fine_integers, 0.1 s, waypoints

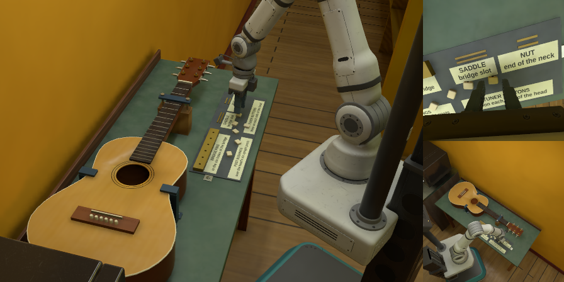R 471 -18 37, 0 0 -100, 31 -95 0, 29. Base. Camera -342 1083 940, 51 -61 -61, -74 -67 5
47078,-1814,3692,31000,4905,1,2892,0,0,0

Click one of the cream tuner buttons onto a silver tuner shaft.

46943,-1782,1459,31006,4919,-22,2892,37,-4,-7
